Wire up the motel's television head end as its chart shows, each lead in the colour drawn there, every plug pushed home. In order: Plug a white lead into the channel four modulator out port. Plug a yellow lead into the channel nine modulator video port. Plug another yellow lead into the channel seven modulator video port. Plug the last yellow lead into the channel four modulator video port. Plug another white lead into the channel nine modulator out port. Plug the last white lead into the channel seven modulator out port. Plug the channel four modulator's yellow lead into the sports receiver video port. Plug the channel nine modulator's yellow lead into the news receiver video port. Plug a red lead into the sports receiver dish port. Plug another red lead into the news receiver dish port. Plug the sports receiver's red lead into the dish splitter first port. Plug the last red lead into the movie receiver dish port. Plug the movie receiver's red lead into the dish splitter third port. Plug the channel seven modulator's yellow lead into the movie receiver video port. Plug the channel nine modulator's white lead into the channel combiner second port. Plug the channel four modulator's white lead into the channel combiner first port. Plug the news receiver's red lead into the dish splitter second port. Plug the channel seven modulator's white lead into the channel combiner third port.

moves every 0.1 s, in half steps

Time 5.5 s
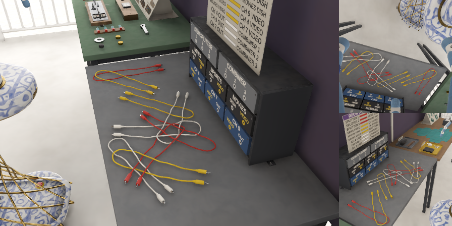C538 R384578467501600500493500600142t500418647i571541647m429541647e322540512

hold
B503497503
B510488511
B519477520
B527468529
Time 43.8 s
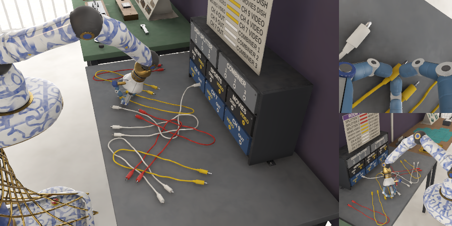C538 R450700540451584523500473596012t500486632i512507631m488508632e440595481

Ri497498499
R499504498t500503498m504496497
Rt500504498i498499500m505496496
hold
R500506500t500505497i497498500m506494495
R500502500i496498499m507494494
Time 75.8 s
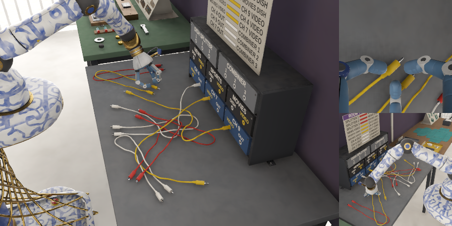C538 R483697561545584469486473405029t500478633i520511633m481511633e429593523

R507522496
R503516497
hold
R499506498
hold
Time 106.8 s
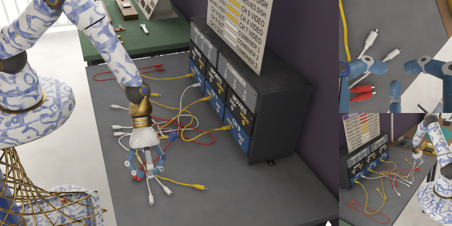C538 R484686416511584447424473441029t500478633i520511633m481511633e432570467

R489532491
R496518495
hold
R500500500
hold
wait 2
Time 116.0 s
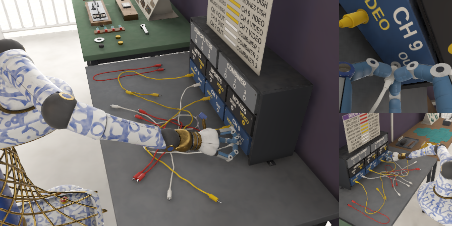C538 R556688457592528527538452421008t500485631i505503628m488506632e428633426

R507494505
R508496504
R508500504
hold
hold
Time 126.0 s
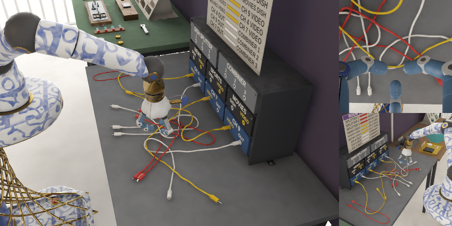C538 R490678463504599515454516412028t500478633i519511633m481511633e415583438

R462528539495580538500e529518520
R461526538491580539500e531518521
R461524535485580538500e529516523
R462522532480578535500e528516524
R462520532476574533500e525516524
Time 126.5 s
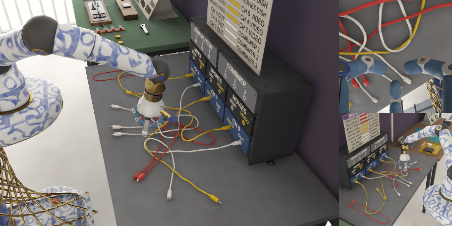C538 R479685472480597511406485469028t500478633i519511633m481511633e423588443

R462518529474572532500e525516524
R465516527472568529500e522516523
R465512524468564527500e522516523
R467508523466560525500e519514523
R470508520468554521500e518512521
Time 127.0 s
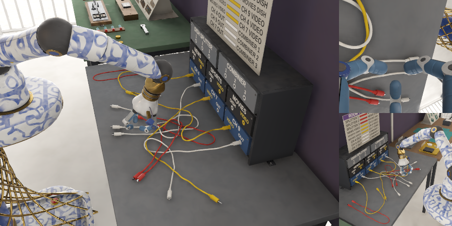C538 R468689479460592505415462536028t500478633i519511633m481511633e429591450

R473508517469548518500e517512520
R475506513469544516500e515512518
R479504512472538513500e511510517
R482502510475530511500e510508515
R485502507479524509500e509508511
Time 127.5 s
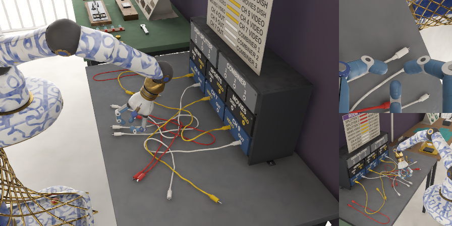C538 R462690483449586498442467575028t500478633i519511633m481511633e432594454

R490502506484518506500e506506508
R493500504488512505500e505504506
R495500504494506502500
R498500501498502501500
hold
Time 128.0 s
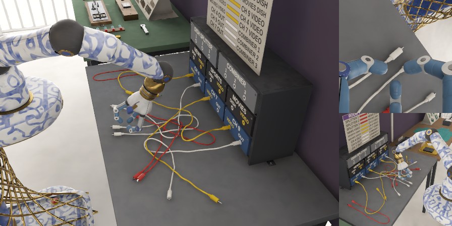C538 R460690484446584496452473583028t500478633i519511633m481511633e433595456

hold
R499502498
R489510496500500497500
R478518495
R472522495500500497500
R472528495501502494500
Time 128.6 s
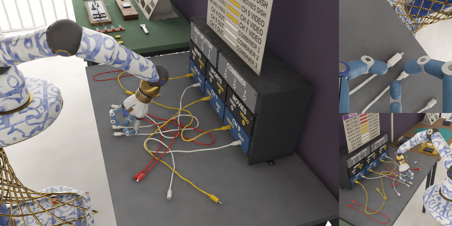C538 R456694483447585496451473583028t500478633i519511633m481511633e432594454

R478528495
R486526496
R493522498
R497516500
R497510500
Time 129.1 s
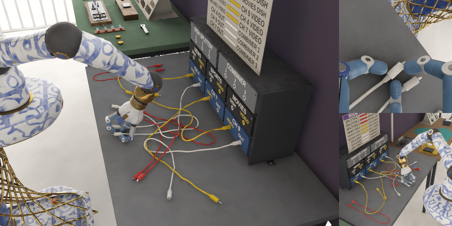C538 R453700482449586497451474584028t500478633i519511633m482511632e432595452

hold
Rt500505501i495498500m503497501
R497508500
Rt500505500
Rt500504500i495497500m504496500
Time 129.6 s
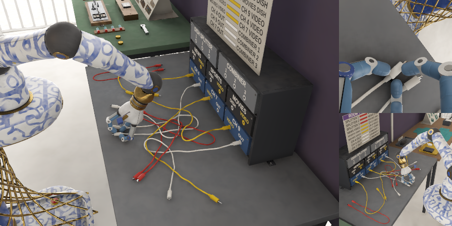C538 R453700482450586497451474584020t500483633i515509633m484511633e431595452

Rt500504500i495497500
Rt500504500i500499500m504496500
Rt500498500m504496500
Rm504496500
Rm504496500
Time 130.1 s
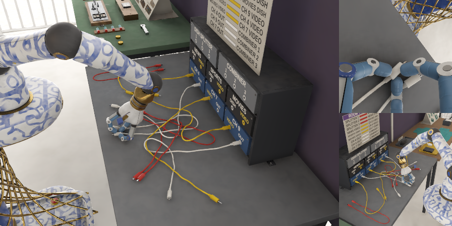C538 R453700482449586497451474583015t500485633i514508633m488509633e432595452

Rm504496500
Rt500501500i499500500m500498499
Rt500504498i495498497m503496496
Rm504495496
Rm504495497
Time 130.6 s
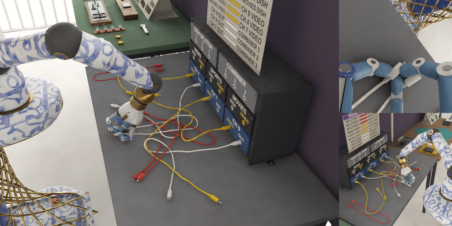C538 R453701482449586497451474583012t500485632i513507631m490508632e432595452

R499506498m504495497
Rt500504498i496498499m505494496
R497508500i496498499
Rt500505497m506493495
R499500498498498504500i495497498m507493494
R499486498498498507500
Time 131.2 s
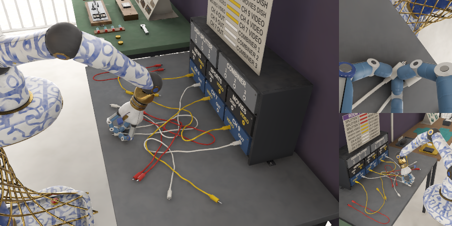C538 R453700482448586497451474583010t500486632i509505629m490509632e432595452

R502468499498494507500t500506496i495497498m509492493
R506454501497486503500t500506497i497498499m508493494
R507460502497486500500t500505497i499500500m506493495
R503480500
R500494500498498501500i500500501
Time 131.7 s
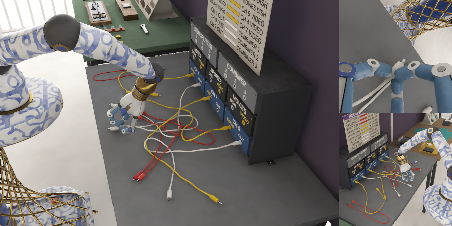C538 R453692482447584491445474580007t500486632i507504628m491508633e431591455

R500500500
hold
hold
hold
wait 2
R506476501497482497500
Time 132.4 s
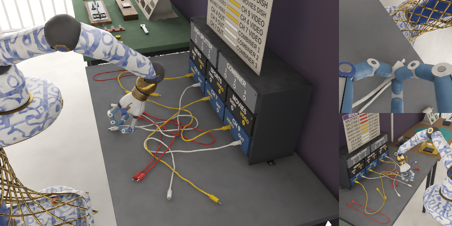C538 R453692482447584490445475580007t500486632i507504628m491508633e431591455

R511450501493462495500
R515440503491452492500
R518442503491448492500t500506497i499500500m507493494e487460532
R520442502491446495500t500505497i500500501m506494495e486464530
R520446502491446495500i499500500m507493494e485464528
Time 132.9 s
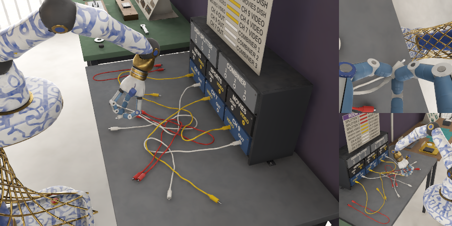C538 R458677481462585464415484550007t500486633i507504628m491509633e428580463

R521450503489446496500i500500501m506493495
R521452503489446496500
R525456505486448496500i499500501m506493494
R528460505485450497500i500500501
R531466506483450498500
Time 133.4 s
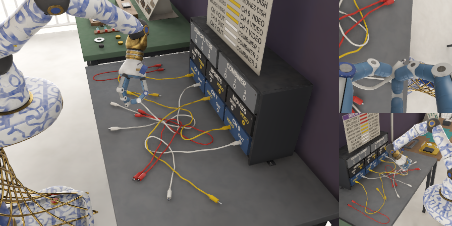C538 R465665482489580442401490505007t500486633i507504628m491508633e423571470

R534470506482450497500
R536476506479452497500e500492521
R539482506476454496500t500506496i499500500e504498520
R543490508475454495500i498499500m507492493e506502523
R542496509476456494500t500507495i497499499m508492492
